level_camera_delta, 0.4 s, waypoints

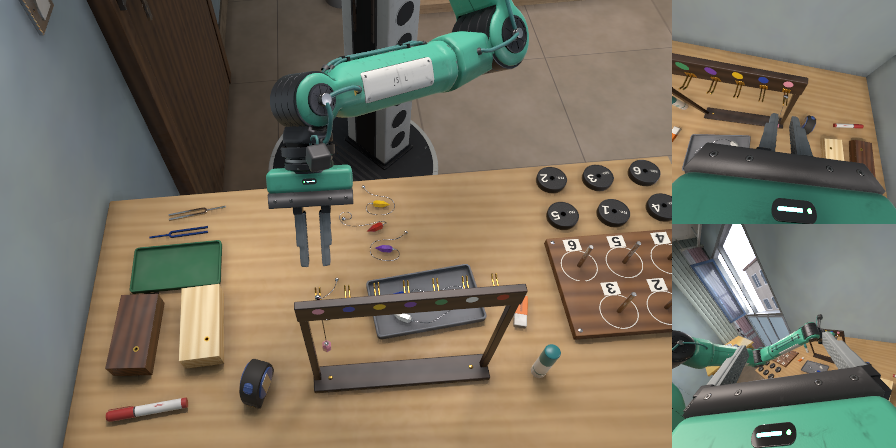R -289 341 788, 79 7 -61, -61 22 -76, 110. L -63 672 385, 2 71 -71, -100 -1 -4, 18. Camera 1770, -4 84 54, 100 5 0

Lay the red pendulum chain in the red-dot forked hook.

R500500500500500500500 L517599630514546494500
